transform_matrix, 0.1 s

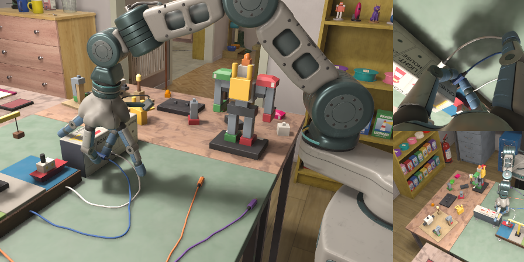R 669 194 61, 18 3 -98, -19 98 0, 8, tips 0 -13 157, 112 0 148, 0 14 157, -118 0 144. Base. Camera 74 662 460, 52 -75 -41, -81 -58 3
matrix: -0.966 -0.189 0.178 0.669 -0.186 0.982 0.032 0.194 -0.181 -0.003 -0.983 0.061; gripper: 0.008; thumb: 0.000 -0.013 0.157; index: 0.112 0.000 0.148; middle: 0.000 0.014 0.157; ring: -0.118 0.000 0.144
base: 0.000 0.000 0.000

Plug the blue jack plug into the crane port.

matrix: -0.973 -0.180 0.144 0.668 -0.178 0.984 0.030 0.194 -0.147 0.004 -0.989 0.056; gripper: 0.000; thumb: 0.000 -0.006 0.153; middle: 0.000 0.003 0.152; ring: -0.117 0.000 0.144
